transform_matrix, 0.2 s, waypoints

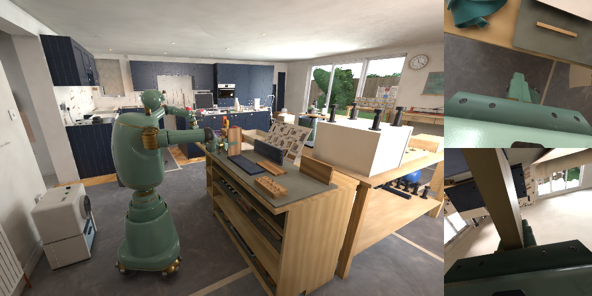R 716 -73 994, 100 -1 3, 1 100 0, 18. L 505 241 987, 26 -2 -97, 0 -100 2, 0. Base. Camera 10 -1313 1431, 41 86 -32, 90 -43 -1
right matrix: 0.026 0.009 1.000 0.716 -0.002 1.000 -0.009 -0.073 -1.000 -0.002 0.026 0.994; gripper: 0.018
left matrix: 0.966 -0.003 0.260 0.505 0.003 -1.000 -0.020 0.241 0.260 0.020 -0.965 0.987; gripper: 0.000
base: 0.000 0.000 0.000

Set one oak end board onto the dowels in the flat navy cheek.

right matrix: 0.026 0.004 1.000 0.716 -0.004 1.000 -0.003 -0.073 -1.000 -0.004 0.026 0.996; gripper: 0.000
left matrix: 0.966 -0.010 0.260 0.505 -0.006 -1.000 -0.019 0.241 0.260 0.017 -0.965 0.986
base: -0.001 0.000 0.000
